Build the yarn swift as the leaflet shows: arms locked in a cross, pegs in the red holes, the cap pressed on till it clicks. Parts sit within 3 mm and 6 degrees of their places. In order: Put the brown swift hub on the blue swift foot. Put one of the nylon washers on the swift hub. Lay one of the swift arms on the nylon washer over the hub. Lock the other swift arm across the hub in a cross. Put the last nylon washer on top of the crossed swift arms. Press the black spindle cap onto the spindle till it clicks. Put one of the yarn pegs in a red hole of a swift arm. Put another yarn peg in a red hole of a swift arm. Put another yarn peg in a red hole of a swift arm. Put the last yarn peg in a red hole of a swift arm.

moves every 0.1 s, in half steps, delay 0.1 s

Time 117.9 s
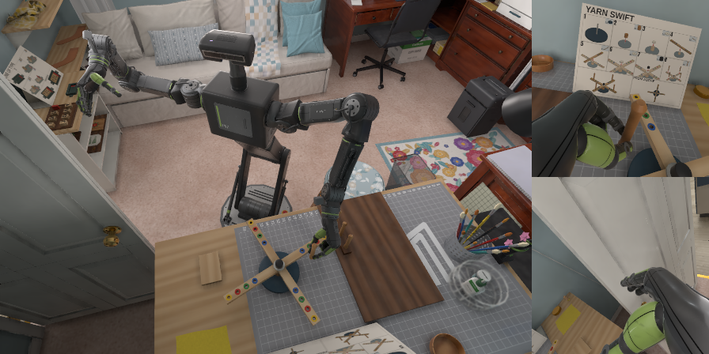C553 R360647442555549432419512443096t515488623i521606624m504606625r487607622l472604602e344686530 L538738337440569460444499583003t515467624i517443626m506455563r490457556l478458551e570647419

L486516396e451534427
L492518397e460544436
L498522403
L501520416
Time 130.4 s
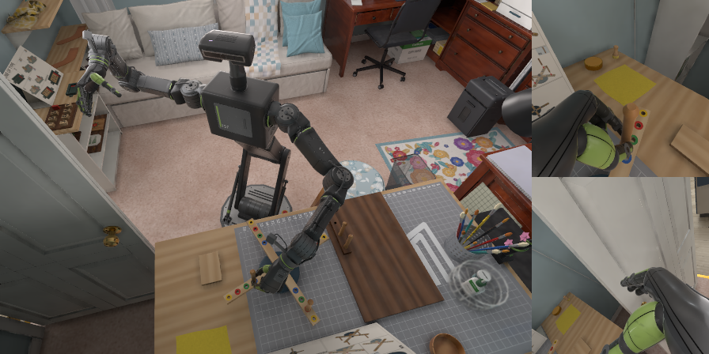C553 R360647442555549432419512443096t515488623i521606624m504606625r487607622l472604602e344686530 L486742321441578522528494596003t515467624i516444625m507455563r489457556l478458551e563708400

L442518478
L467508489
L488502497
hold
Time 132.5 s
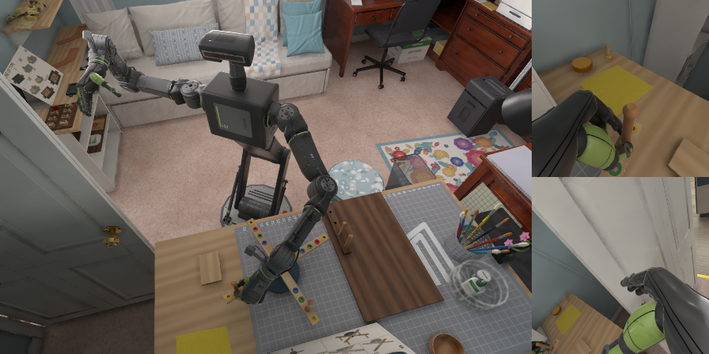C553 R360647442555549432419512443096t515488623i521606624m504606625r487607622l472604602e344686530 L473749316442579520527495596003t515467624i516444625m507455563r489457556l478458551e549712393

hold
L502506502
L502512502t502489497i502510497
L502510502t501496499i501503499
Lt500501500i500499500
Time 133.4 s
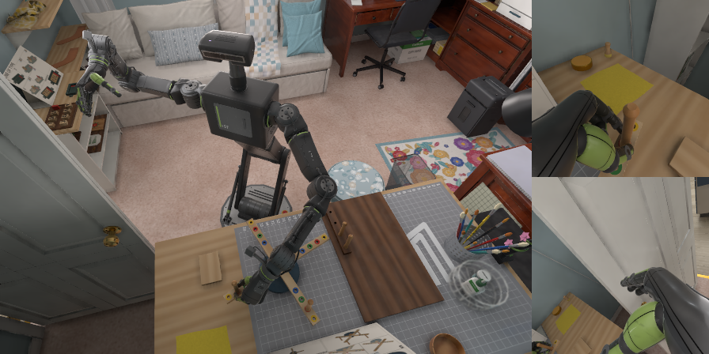C553 R360647442555549432419512443096t515488623i521606624m504606625r487607622l472604602e344686530 L473751316442579520527495596012t515473624i516438626m507455564r490457556l478459551e549713394

Lt500502500m500501507r500502507l501502506
L504496500i500499500m500500505r500500504l500501503
L512482497r500500504l500500503
L523466492m500500502l500500502
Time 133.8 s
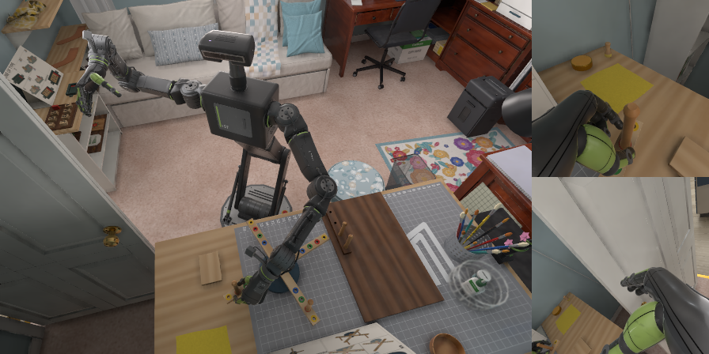C553 R360647442555549432419512443096t515488623i521606624m504606625r487607622l472604602e344686530 L474751316442579520527495596016t515475624i515431625m507456570r490459562l478461556e549713394

L529460493m500500502r500500502
L527466495m500500502r500500502
L514480497m500500502l501500501
Lm499500502r500501501l501500501
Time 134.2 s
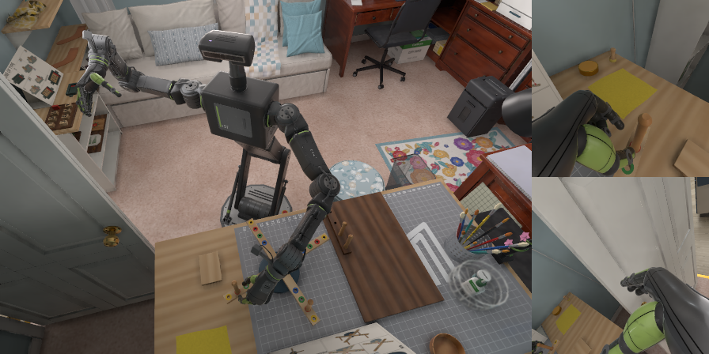C553 R360647442555549432419512443096t515488623i521606624m504606625r487607622l472604602e344686530 L479744314442579520527495596016t515475624i515432625m507457572r490459565l478461558e551710394

Lm499500502
hold
L502498502
Le496510502
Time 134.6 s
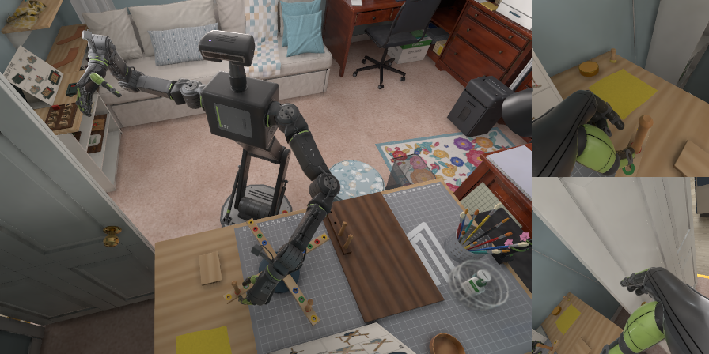C553 R360647442555549432419512443096t515488623i521606624m504606625r487607622l472604602e344686530 L479743314442579520527495596016t515475624i515432625m506457574r490460566l479461559e551710393

Le490522503
Le483530504
Le481532504
Le481532506
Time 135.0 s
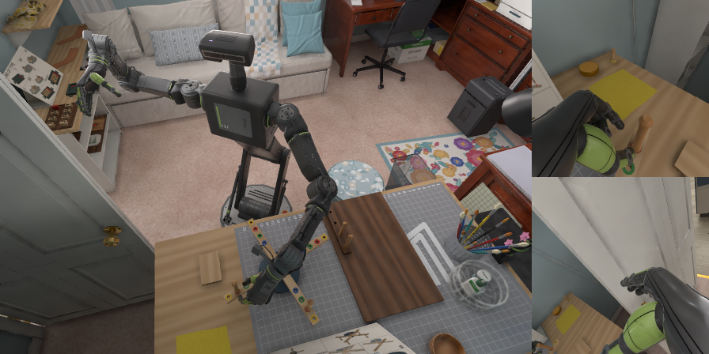C553 R360647442555549432419512443096t515488623i521606624m504606625r487607622l472604602e344686530 L479743314442579520527495596016t515475624i515432625m506457574r490460566l479461559e549714394

L502500502e478530504
Le476528504
Le477526506
hold
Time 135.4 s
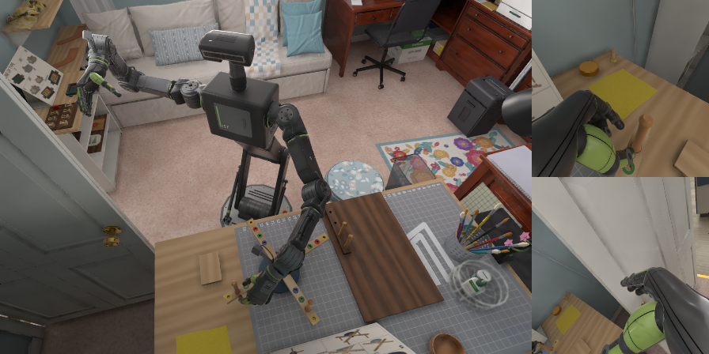C553 R360647442555549432419512443096t515488623i521606624m504606625r487607622l472604602e344686530 L479743314442579520527495596016t515475624i515432625m506457574r490460566l479461559e545720395

L502498502
hold
hold
L504494502500500502500
L507476507500494502500
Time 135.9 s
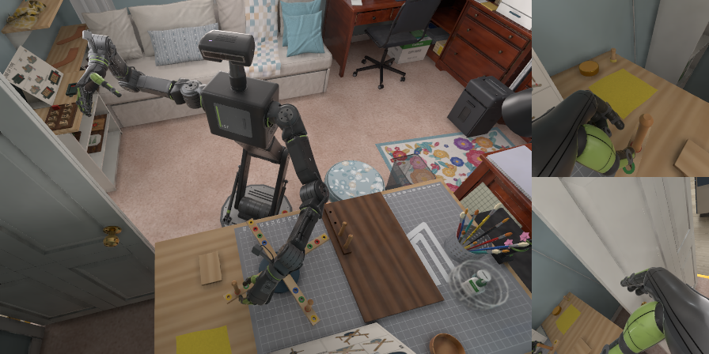C553 R360647442555549432419512443096t515488623i521606624m504606625r487607622l472604602e344686530 L479743314442579520527495596016t515475624i515432625m506457574r490460566l479461559e543722395

L519458514500490502500
L545454531500486504500
L570460545499482506500
L579474552499476508500
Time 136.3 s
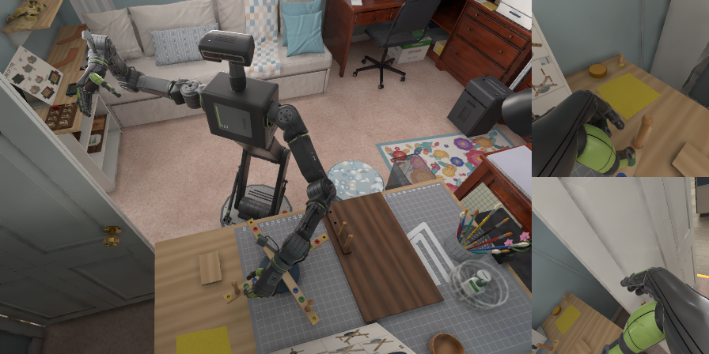C553 R360648442555549432419512443096t515488623i521606624m504606625r487607622l472604602e344686530 L485736318439578515519496598016t515475624i515432625m506457574r490460566l479461559e551722398

L579486554497470508500
L582496559497470508500
L584498561497474508500
L567498549497482506500e583452569
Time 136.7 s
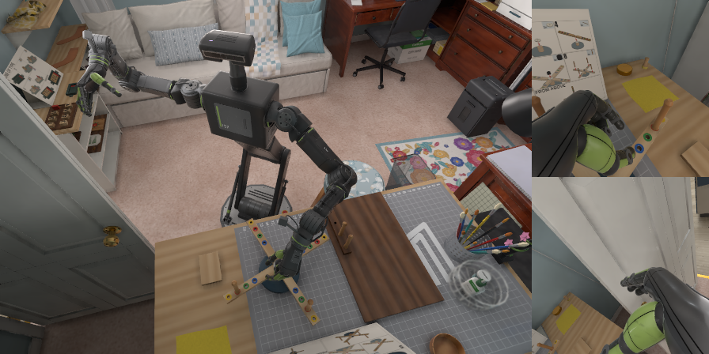C553 R360647442555549432419512443096t515488623i521606624m504606625r487607622l472604602e344686530 L502733330433575500498499600016t515475624i515432625m506457574r490460566l479461559e572722413

L547498535500490504500e559446548
L538498526500492502500
L536498524500490502500
L536498526500490502500e533452535
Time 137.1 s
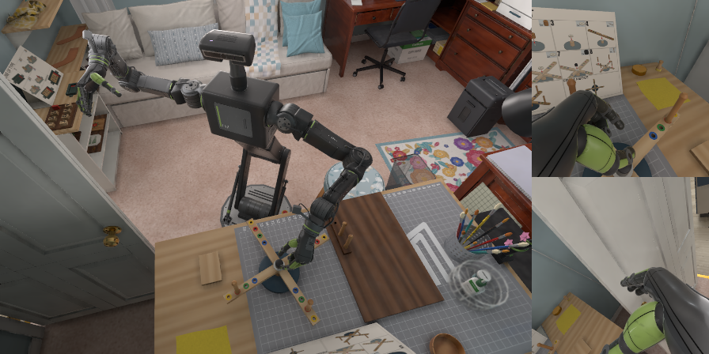C553 R360647442555549432419512443096t515488623i521606624m504606625r487607622l472604602e344686530 L513733337432573492488500599016t515475624i515432625m506457574r490460566l479461559e588708427

L535498530500492502500e524486541
L539500532500492502500e513534548
L545502533500490502500
L547500531500488502500
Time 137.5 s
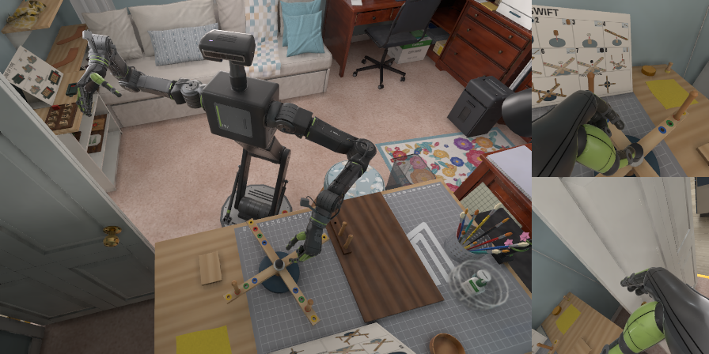C553 R360647442555549432419512443096t515488623i521606624m504606625r487607622l472604602e344686530 L519733343431572488482500598016t515475624i515432625m506457574r490460566l479461559e592709434

L553500536500486504500
L569500549498482504500
L584502563498478504500
L591502570498474504500
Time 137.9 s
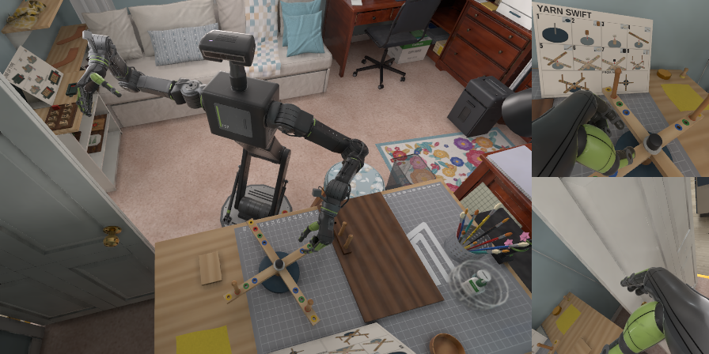C553 R360647442555549432419512443096t515488623i521606624m504606625r487607622l472604602e344686530 L532733351431569478470501596016t515475624i515432625m506457574r490460566l479461559e591723448

L591502570499474506500
L592502568499476506500
L590502567497476506500e472524596
L588502567497476506500
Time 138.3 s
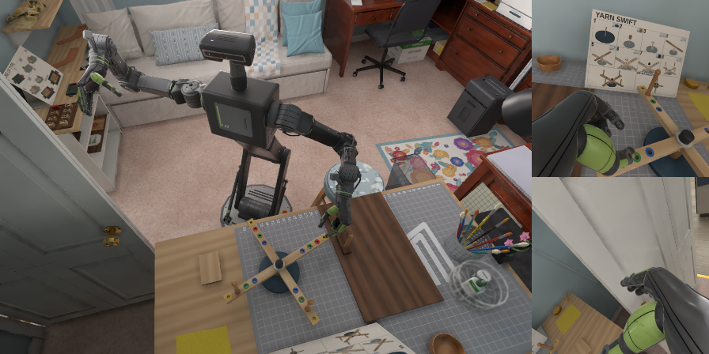C553 R360647442555549432419512443096t515488623i521606624m504606625r487607622l472604602e344686530 L554733367435565462451501587016t515475624i515432625m506457574r490460566l479461559e584736475

L584504565497476506500
L576510560497472508500
L569522553497468508500
L565540551497470506500
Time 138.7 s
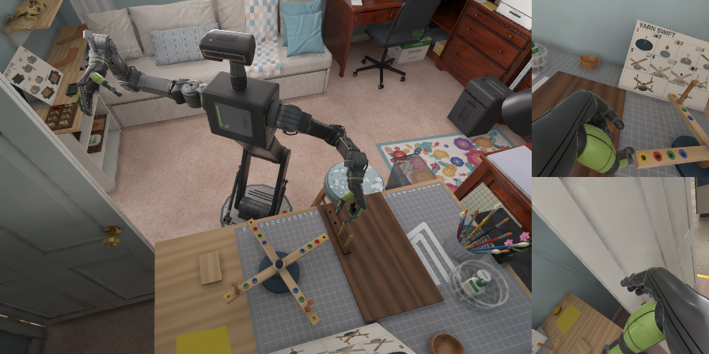C553 R360647442555549432419512443096t515488623i521606624m504606625r487607622l472604602e344686530 L570734378440562449436500577016t515475624i515432625m506457574r490460566l479461559e578739488

L558560544497476506500
L541578532496478504500
L522584518496480502500e437530530
L509568509498484502500e456518520
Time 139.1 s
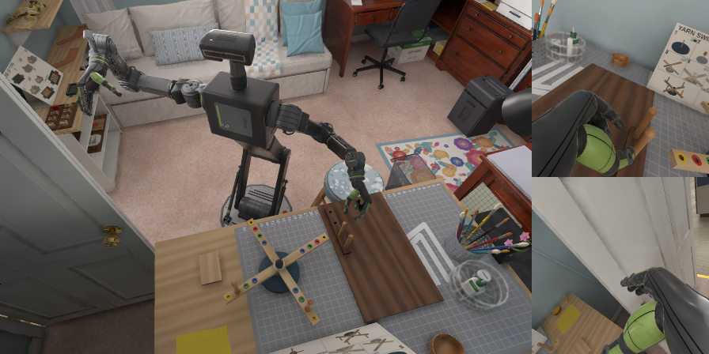C553 R360647443555549432419512443096t515488623i521606624m504606625r487607622l472604602e344686530 L581750386449557436422500562016t515475624i515432625m506457574r490460566l479461559e562746501

L502544502500490502500e473512511
L498520498e488508503
L498506498
L500500498
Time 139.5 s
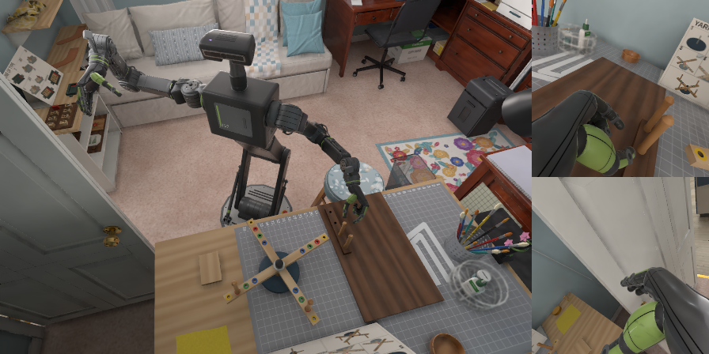C553 R360647442555549432419512443096t515488623i521606624m504606625r487607622l472604602e344686530 L581756387452557434419500559016t515475624i515432625m506457574r490460566l479461559e558748503

hold
hold
hold
L500500496
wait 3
L489508485
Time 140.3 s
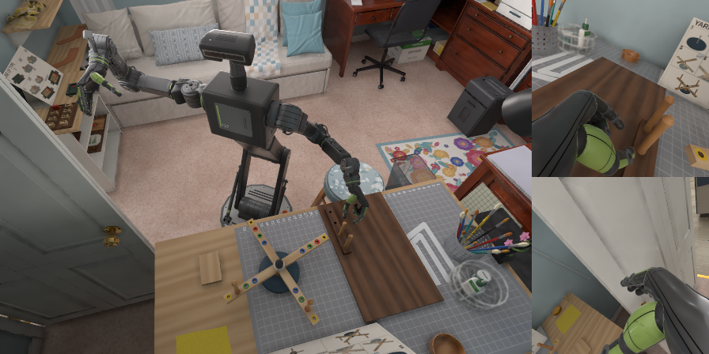C553 R360647442555549432419512443096t515488623i521606624m504606625r487607622l472604602e344686530 L581756386452557434419500559016t515475624i515432625m506457574r490460566l479461559e558748502

L479516474
L475518469
L477518471
L481520474
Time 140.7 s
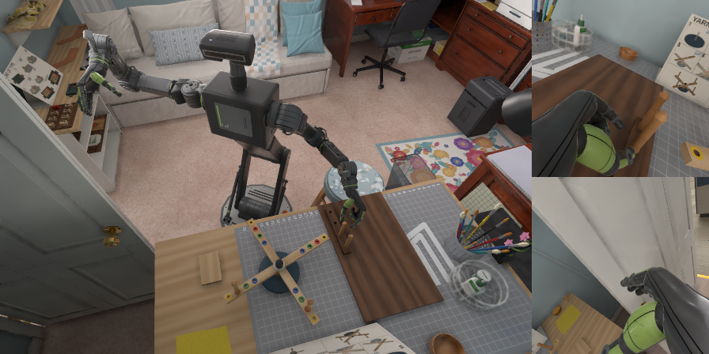C553 R360647442555549432419512443096t515488623i521606624m504606625r487607622l472604602e344686530 L577759381451557434419500559016t515475624i515432625m506457574r490460566l479461559e556752497

L484520476
L486516478
L488514481
L493508489
